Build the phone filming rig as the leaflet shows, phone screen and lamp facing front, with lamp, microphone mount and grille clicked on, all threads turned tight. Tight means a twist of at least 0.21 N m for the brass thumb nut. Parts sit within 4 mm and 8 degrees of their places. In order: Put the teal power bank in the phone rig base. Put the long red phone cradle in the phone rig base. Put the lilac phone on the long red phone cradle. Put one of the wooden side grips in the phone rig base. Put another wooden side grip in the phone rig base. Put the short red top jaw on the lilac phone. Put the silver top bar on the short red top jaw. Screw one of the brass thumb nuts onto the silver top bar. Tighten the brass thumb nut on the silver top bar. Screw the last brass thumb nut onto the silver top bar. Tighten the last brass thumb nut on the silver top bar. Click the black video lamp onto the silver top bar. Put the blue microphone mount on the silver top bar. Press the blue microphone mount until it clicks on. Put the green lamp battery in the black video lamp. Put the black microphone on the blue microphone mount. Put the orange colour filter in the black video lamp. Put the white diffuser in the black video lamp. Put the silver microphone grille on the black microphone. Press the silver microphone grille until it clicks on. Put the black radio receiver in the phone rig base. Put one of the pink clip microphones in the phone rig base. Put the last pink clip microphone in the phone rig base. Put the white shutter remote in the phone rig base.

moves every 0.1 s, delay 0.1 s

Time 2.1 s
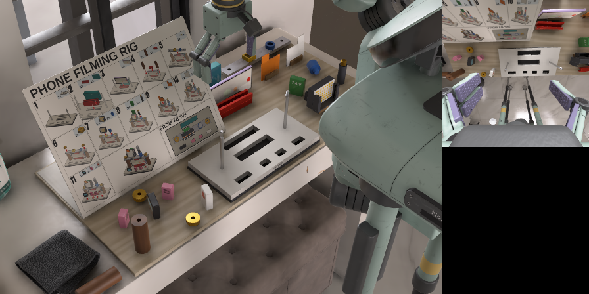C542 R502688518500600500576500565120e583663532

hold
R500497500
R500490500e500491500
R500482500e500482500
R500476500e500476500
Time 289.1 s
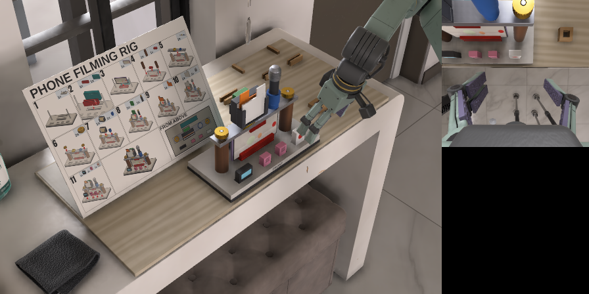C542 R556728519480595522574500567110e618679580

hold
hold
hold
hold
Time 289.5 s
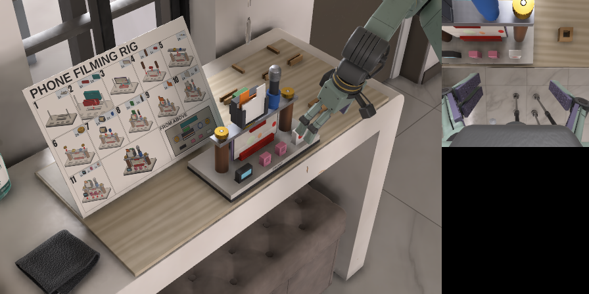C542 R556728519480595522574500567120e618679580

hold
hold
hold
hold
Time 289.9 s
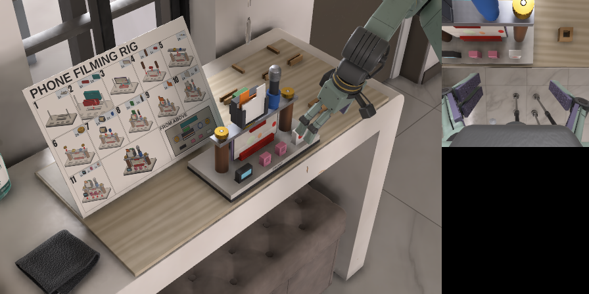C542 R556728519480595522574500567120e618679580

hold
hold
hold
hold
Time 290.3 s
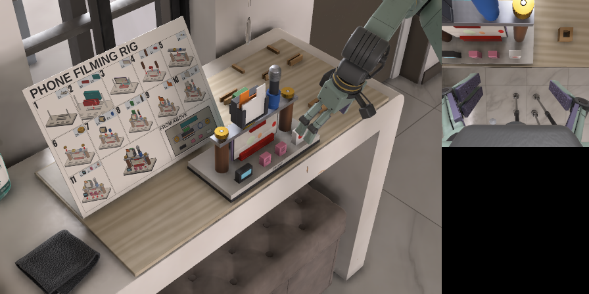C542 R556728519480595522574500567120e618679580

done
